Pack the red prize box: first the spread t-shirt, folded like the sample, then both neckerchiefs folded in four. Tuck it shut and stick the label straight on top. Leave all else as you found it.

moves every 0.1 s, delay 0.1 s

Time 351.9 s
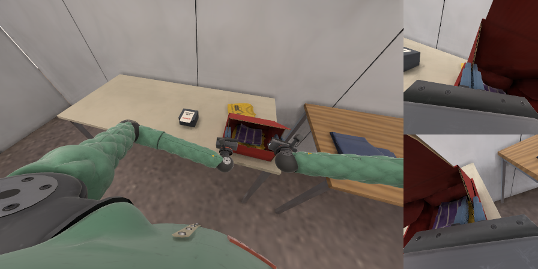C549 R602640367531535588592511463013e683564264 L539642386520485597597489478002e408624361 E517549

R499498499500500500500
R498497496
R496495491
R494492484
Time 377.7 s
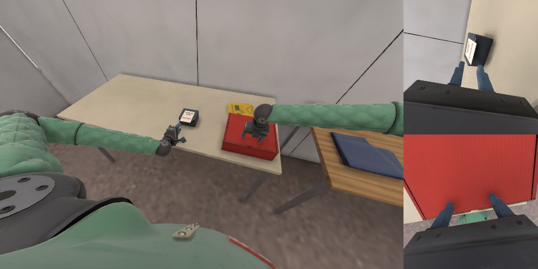C549 R570651371504599514596500473082e667553297 L465655401527524593494597477029e339585332 E517549

R505472515498500501492e496486505 L505506511507499498500
R506473519497501501500e492488509 L505505512507499498500
R507476521496500501492 L505505512507499498500
R507476522496500501500 L505505512507500499500
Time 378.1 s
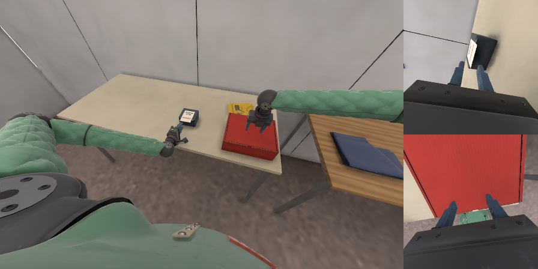C549 R572639379503599510596500473059e666546298 L467657407526513596497599488029e343590335 E517549

R508476522497500501492 L505505512506500499500
R508478524497500501500 L505503512505500499500
R508482525497500501492 L505502513504499499500e514507511
R508485528497500501500 L505501514504499499500
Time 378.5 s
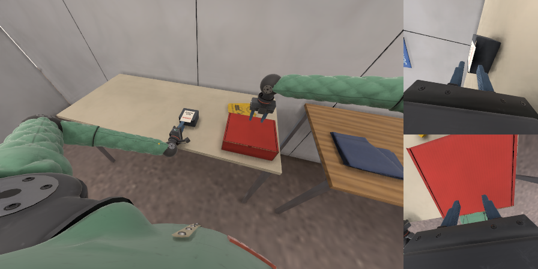C549 R576629390501600505596500473043e663543300 L469660413526504596499600496029e347595337 E517549

R509490528498500500500 L505500514503500499500
R508493526498500500500e485502517 L504500512
R508493522e486500515 L504498510
R506493516499500500500 L503498507
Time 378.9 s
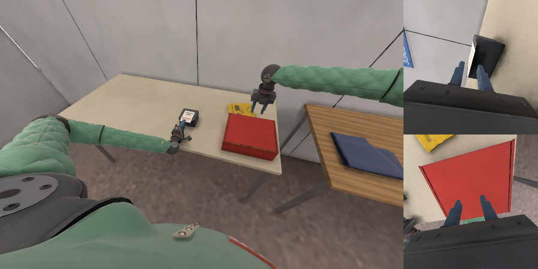C549 R579626402501600501596500473042e659543305 L471662418526500597500600500029e351597339 E517549

R504495510499500500497 L502498504
R502496505 L501497502
hold
hold
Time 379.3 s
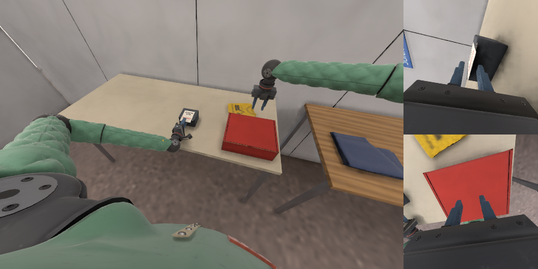C549 R580624406501600500596499473039e656541308 L472661421526500597500600499029e352597340 E517549

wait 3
R501499499
R502499499
R503499499
hold
hold
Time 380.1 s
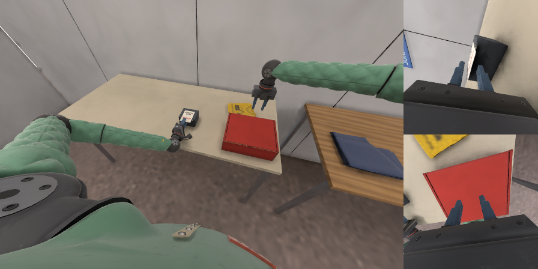C549 R581625406501600500596499473039e656542308 L472661421526501597500600499029e352597340 E517549

hold
L501499500501500500492
L501499501
hold
L501498499500500500492
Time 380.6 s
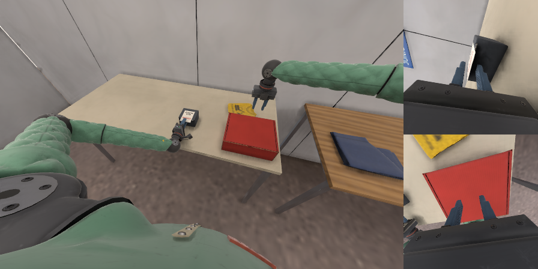C549 R581625406501600500596499473039e656542308 L472661421526500597500600500025e352597341 E517549

hold
L500499499500500500494
L500499499
L501498499500500500497
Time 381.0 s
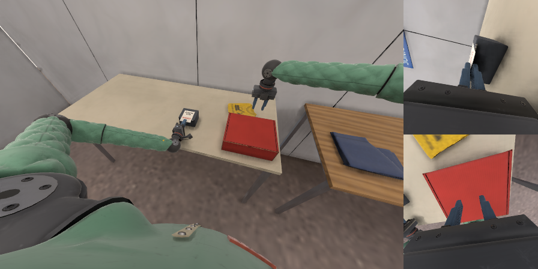C549 R581625406501600500596499473039e656542308 L472661421526500597500600500005e352597341 E517549

L501498499
hold
hold
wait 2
L501498499498500501500
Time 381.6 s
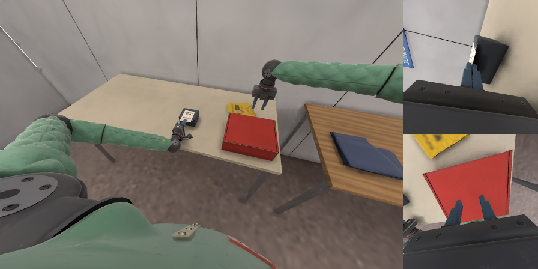C549 R581625406501600500596499473039e656542308 L472661421526499597500600500000e352597341 E517549

L501497499495500501500
L501496500493500502500
L501494500491500503500e500488505
L501493500490500503500
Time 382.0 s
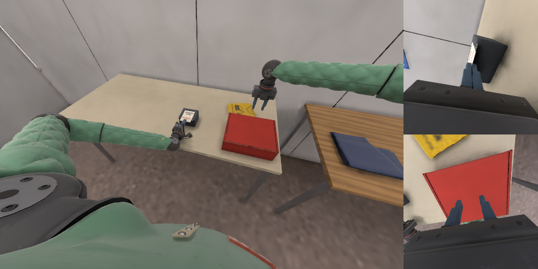C549 R581625406501600500596499473039e656542308 L472661421526504597499600496000e351595340 E517549

L501493501490500502500
L501494502490500502500
L502492502490500503500
L502491503491500503500
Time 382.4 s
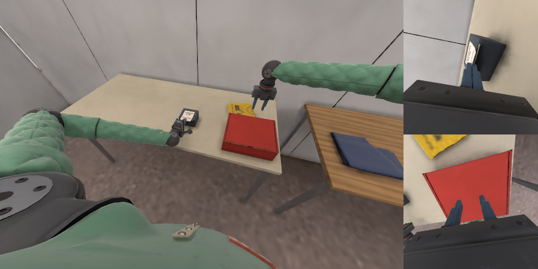C549 R581625406501600500596499473039e656542308 L472659422525520595495598481000e349590341 E517549

L501491502491500502500
L501491501491500502500
R500498498 L501491501491500503500
L501493500493500502500
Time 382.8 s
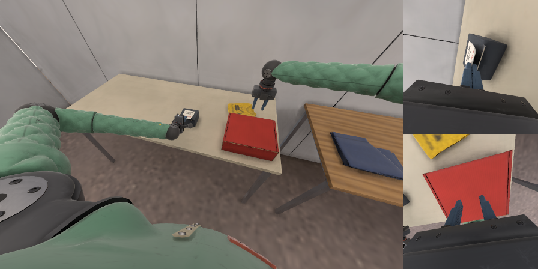C549 R581625406501600500596499473039e656542307 L472656423524536590491593465000e348584342 E517549

L501494500495500501500
L501496500497500501500
hold
hold
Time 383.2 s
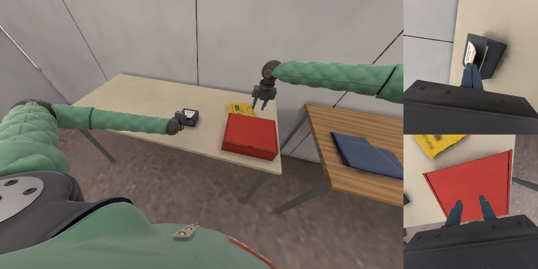C549 R581625406501600500596499473039e656542308 L472654424523543587489590458000e348581343 E517549

hold
L500497499499500500500
L501495500498500500500
L501492501496500501500
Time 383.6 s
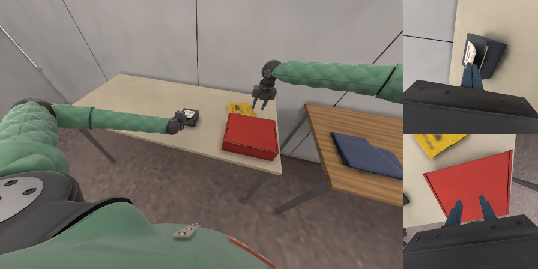C549 R581625406501600500596499473039e656542307 L472654424523544587489590457000e348581342 E517549

L502489502495500502500e505491508
L502487503494500502500e506489509
L502487503493500502500e505489508
L502487504494500502500e505490508
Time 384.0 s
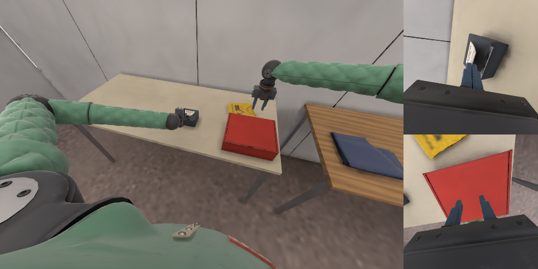C549 R581625406501600500596499473039e656542307 L473650425522551583487586451000e348577344 E517549

L502486504495500501500
L502486504496500501500
L502486505497500501500
L503485505498500501500
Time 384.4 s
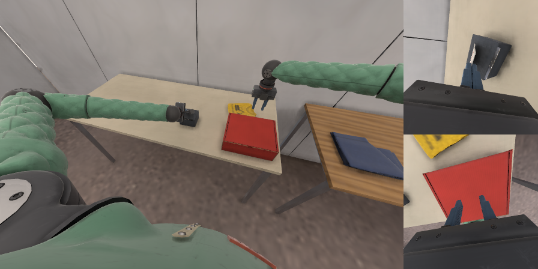C549 R581625406501600500596499473039e656542307 L473645427521557579486582445000e348572345 E517549

L502485503
L501484502
L501483501
L501483500
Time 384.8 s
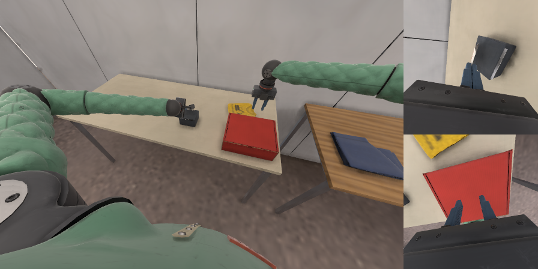C549 R581625406501600500596499473039e656542307 L474639429520560578485580442000e348570346 E517549

L501483499501500500500
L501485499
L501487499501500499500
L501489500e503495504
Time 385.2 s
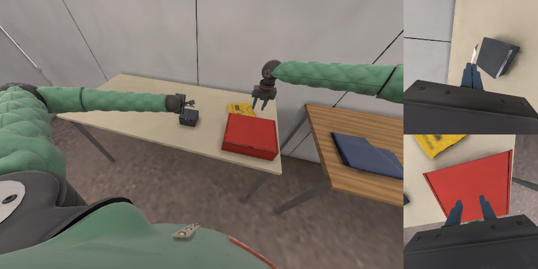C549 R581625406501600500596499473039e656542307 L474633430520559578485581443000e348568345 E517549

L500492499501500500500
hold
hold
hold
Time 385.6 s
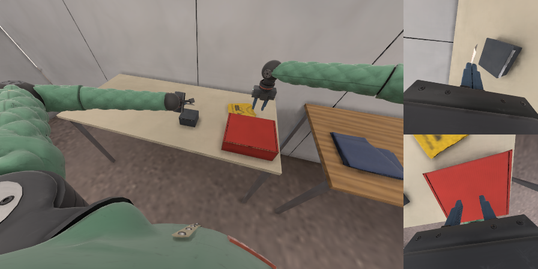C549 R581625406501600500596499473039e656542307 L474630430521558579485581444000e347566345 E517549

L506498497
L513498494501500500500
L521498490503500500500
L528498486503500499500
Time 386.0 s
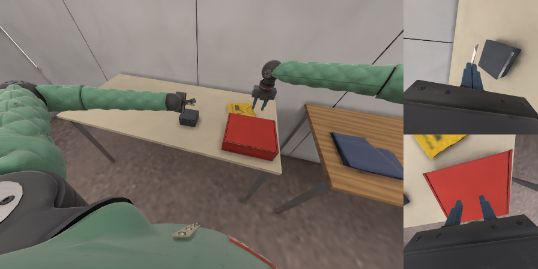C549 R581625406501600500596499473039e656542307 L477630429521558579486582444000e349567347 E517549

L533499483503500499500
L536499483504500499500e527512522
L538498482505500499500e530513523
L539498481505501499500e533513523
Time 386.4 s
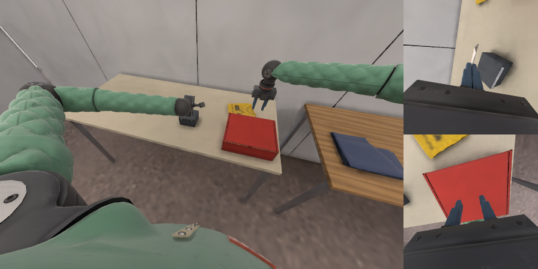C549 R581625406501600500596499473039e656542307 L490630423522553582487585448000e357571354 E517549

L537499482504501499500
L538498482504500499500
L537498482504500499500
L538499481504500499500e539513520
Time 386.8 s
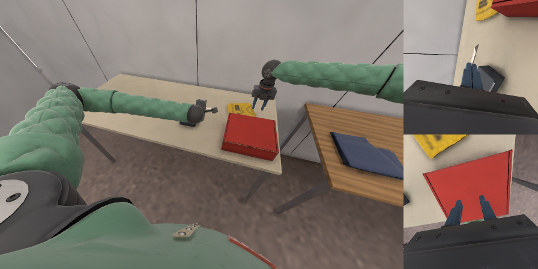C549 R581625406501600500596499473039e656541307 L506629415523547585488588454000e371577362 E517549

L538499482505500499500
L539499482505500499500
L537501483504500499500
L539501482504500499500e543516514
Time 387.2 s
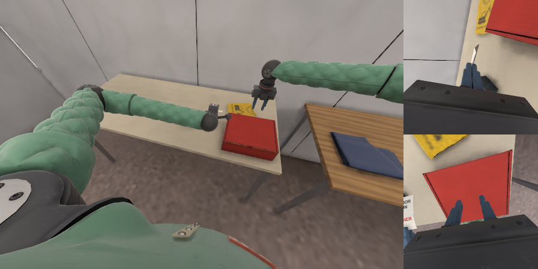C549 R580625406501600500596499473039e656541307 L523630408524541588489591460000e386583370 E517549

L539502482504500499500e544514513
L538503484504500499500e543513511
L538504484503501499500e543515508
L538503483503501499500e543516506
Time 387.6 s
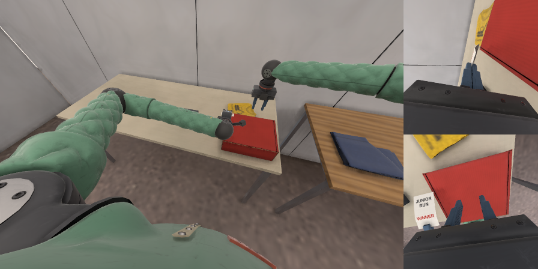C549 R580625406501600500596499473039e655541307 L539632401524536590491593465000e404590375 E517549

L538503483504500499500e544515505
L537503484504500499500e544513504
L538504483504500499500e544514502
L537505484503500499500e542514500
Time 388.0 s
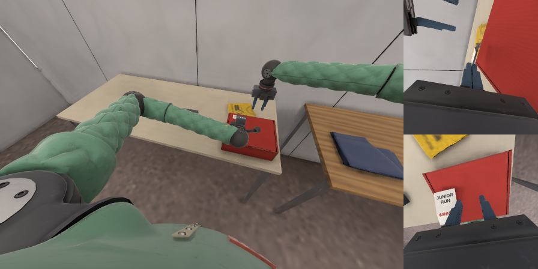C549 R580625406501600500596499473039e655541307 L556634394525531592492595470000e423595377 E517549

L533505486502500499500e538512498
L527505488502500499500e532510498
L520505491
L513505494
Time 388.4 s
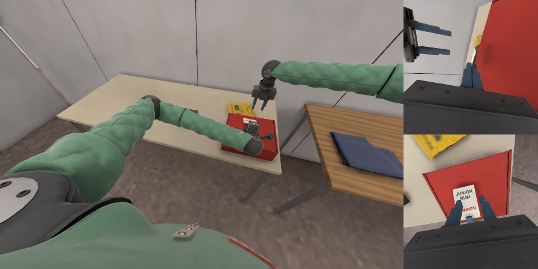C549 R580625406500600500596500473039e655542307 L569636389526527593493596473000e439600377 E517549

L506501497
hold
hold
L498499499
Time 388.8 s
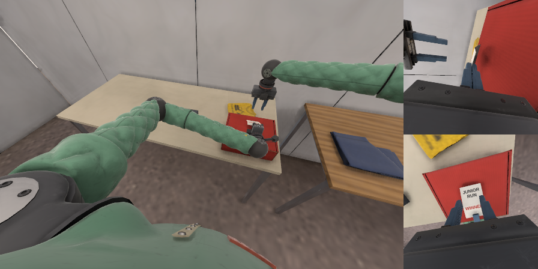C549 R580625406500600500596500473039e655541307 L574638387526527593493596474000e443602376 E517549

hold
hold
hold
L497499500
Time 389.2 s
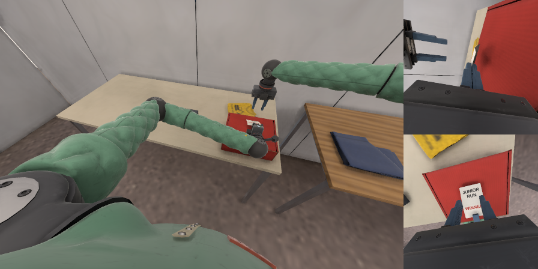C549 R580625406500600500596500473039e655541307 L574638387526527593493596474000e443602376 E517549

hold
L498498499
hold
hold
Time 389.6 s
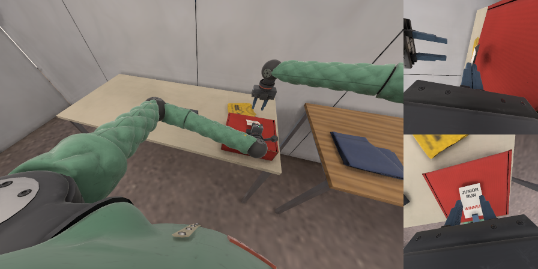C549 R580625406500600500596500473039e655541307 L574638387526527593493596474000e443602376 E517549

R499501499 L499500499
R498504499 L499502499
R498508499 L499505499
R498511498 L498507499500501500500
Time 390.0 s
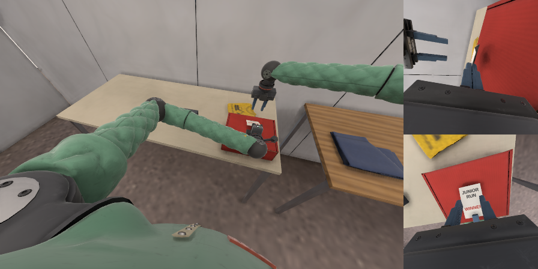C549 R580626406500600500596500473039e655542308 L574639387526527593493596474000e443602376 E517549

R498514498 L498508499
R498515498 L498508499
R498516498e494512507 L499509497498500501500
R498516498e495510505 L498509496496500501500
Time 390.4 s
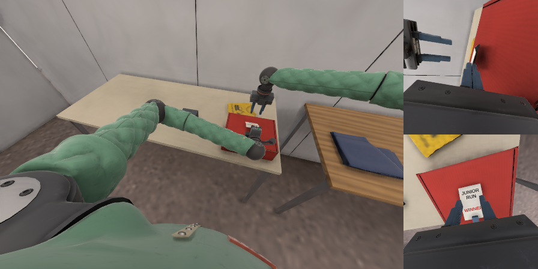C549 R580633405500600500596499473039e655546308 L574643387526527593493596474000e442604375 E517549

R498516497 L498508495495500501500e500503499
R498517497500500500500 L497508495495500502500
R498514498 L499504496494500502500
R499519497 L498507496492500502500
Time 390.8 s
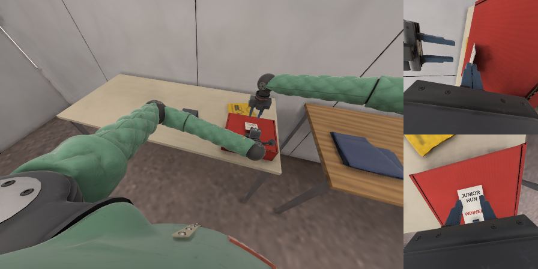C549 R579641405500600500596500473039e654548309 L573647385526535590490594467000e442605375 E517549

R499515499 L498504498492500502500
R499515498 L498504498493500502500
R499514498 L499503498493500502500
R499510499 L499502499493501501500
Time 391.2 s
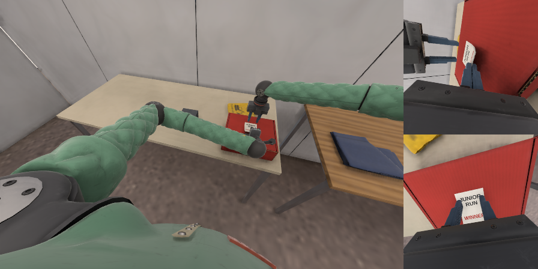C549 R579649404500600500596500473039e654553309 L573650384524546586487589456000e441607374 E517549

R499507499 L499502499495501501500
R499504498 L499501499497500501500
R499501499
R499499499 L499499499499500500500
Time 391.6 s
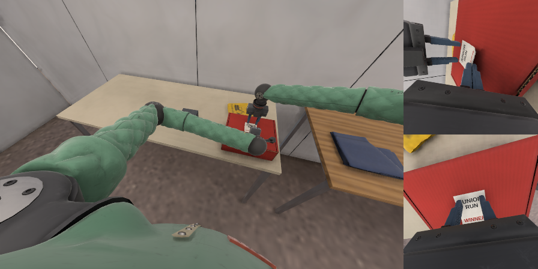C549 R579652404500600500596500473039e653555310 L573651384524552582485585450000e441607374 E517549

hold
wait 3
R498498500
R497498500
hold
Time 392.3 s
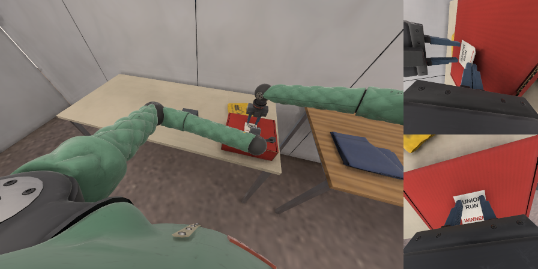C549 R579652404500600500596500473039e653555310 L573651384524553582485585450000e440607374 E517549

hold
hold
R499501499
R499504499
R498505499
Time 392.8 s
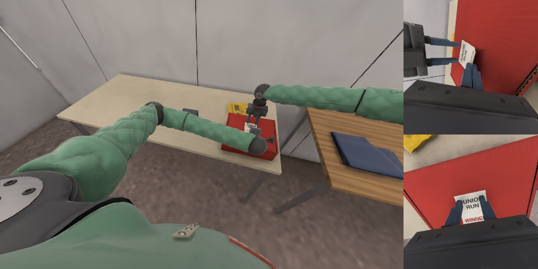C549 R579653404500600500596500473039e653555310 L573651384524552582485585450000e440607374 E517549

R498504499
R498504499
R498504500
hold
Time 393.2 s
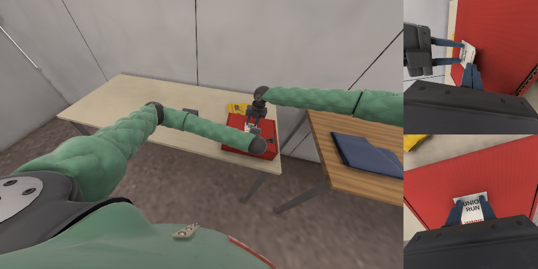C549 R579655404500600500596500473039e653557310 L573651384524553582485585450000e440607374 E517549

R499500499
hold
hold
hold
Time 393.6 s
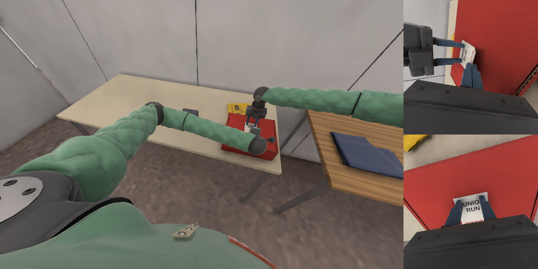C549 R579656404500600500596500473039e653557310 L573651384524552582485585450000e440607374 E517549

R499501499 L499498499500500500514
L499496499
hold
L499496499
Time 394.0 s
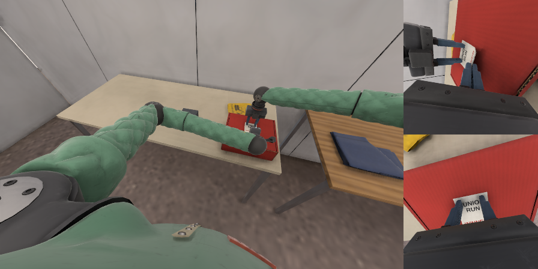C549 R579656404500600500596500473039e653557310 L573651384524553582485585449012e440607374 E517549

hold
L499498499
L498498498
L498498496
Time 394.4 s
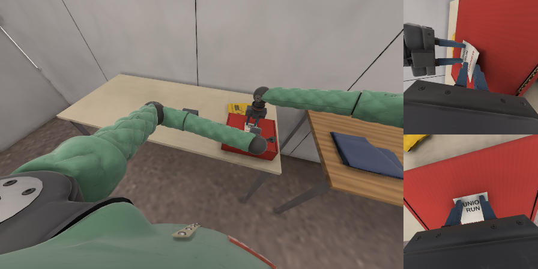C549 R579656404500600500596500473039e653558311 L573651384524553582485585450014e440607375 E517549

L497498495
L497497493e502499500
L497497492e502499500
L497496490e501501500
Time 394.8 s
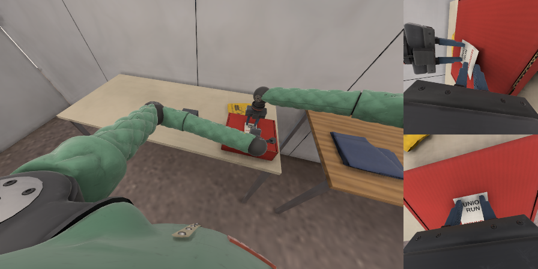C549 R579656404500600500596500473039e653558311 L573650382524553582485585450014e440607375 E517549

L496495489e501502499
L496494489e501501499
L496494490
L496495490
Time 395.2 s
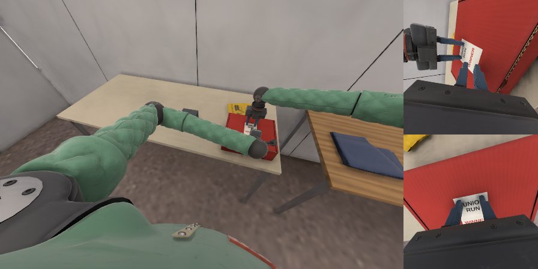C549 R579656404500600500596500473039e653558311 L571649378524552582485585450014e441607375 E517549

L497495493
L498496496
L498497497
hold
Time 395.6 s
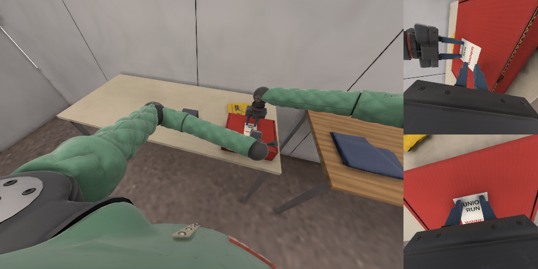C549 R579656405500600500596500473039e653558311 L570647375524553582485585450014e441607374 E517549

hold
hold
R499499499 L496495497500500500531
R499497499 L491491495
R499494498 L484487495
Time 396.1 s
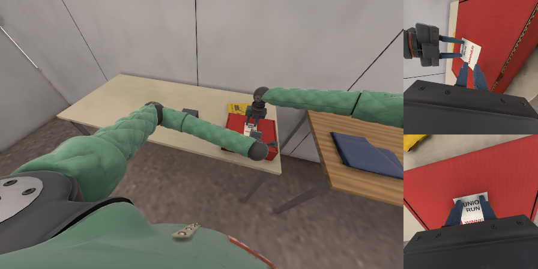C549 R579656404500600500596500473039e653558311 L570647375524553582485585449014e440607374 E517549

R498492495 L476485496500501500500
R496492491 L469483498e469489503
R495493488 L465484500501501500500e465486503
R496496486e500500500 L464485503501502500500e460486501
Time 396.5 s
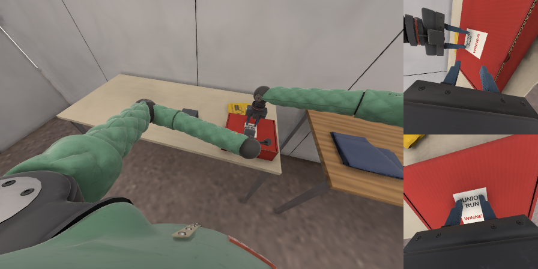C549 R578654402500600500596500473039e654556309 L559640373525552581485585450045e431604375 E517549

R496499485e500501500 L464488505500502500500e458487498
R495501486 L463488507500502500500e455486496
R495502487 L463489507500502500500e457486494
R497503491 L463490508499502500500e455484493
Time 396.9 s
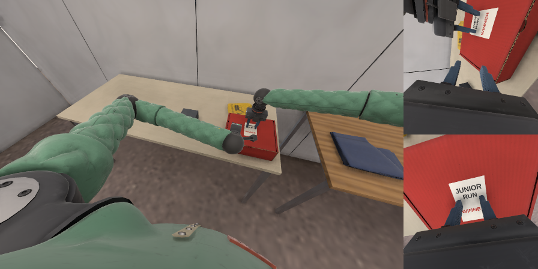C549 R577654396500600500596500473039e656555307 L543635376528552581483585451045e413597375 E517549

R498504495 L462491508499502500500e454485490
R499504497 L463493509499502500500e454485488
R500503498 L463494510e455485486
R500501499 L463494510499502501500e455483484
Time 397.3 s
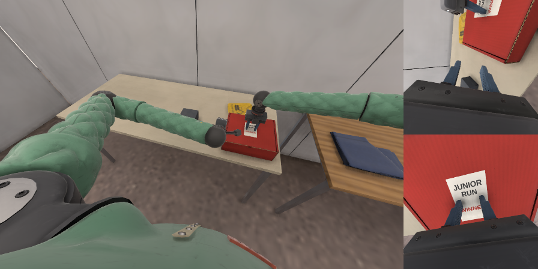C549 R576656394500600500596500473039e657556307 L527632380530553579482585450045e393590371 E517549

L464494509499502501500e455483483
L464494509499502500500e457484480
L463494510499502500500e456484477
L463494510499503501500e457483475
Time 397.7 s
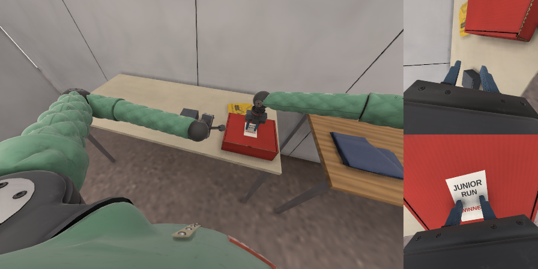C549 R576656394500600500596500473039e657556307 L511630385532555577480584449045e373583363 E517549

R500501499 L465494509e462484476
L468494509499502500500e466485476
R501500499 L472495507e472486479
R501497499 L480496505500501500500
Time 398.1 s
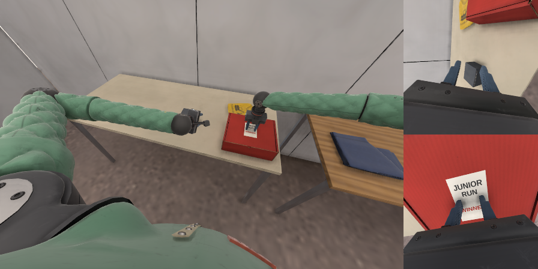C549 R577656394500600500596500473039e657557307 L498628389534556576477583449045e355576352 E517549

R501495499 L487497503500501501500
R500494498 L494498501
R500493495
R499493491
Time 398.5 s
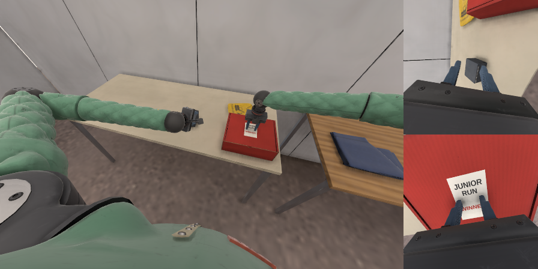C549 R577655394500600500596500473039e658556307 L491627391535556575476583449045e349572346 E517549

R497494488
R496496486
R496498485
R496501485
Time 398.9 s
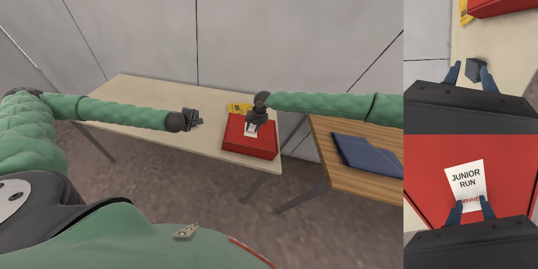C549 R575653389500600500596500473039e659555305 L491627391535556575476583449045e349572346 E517549

R498503488e499503501
R499504491e498503502
R500503495e497505503
R500503497e497507503
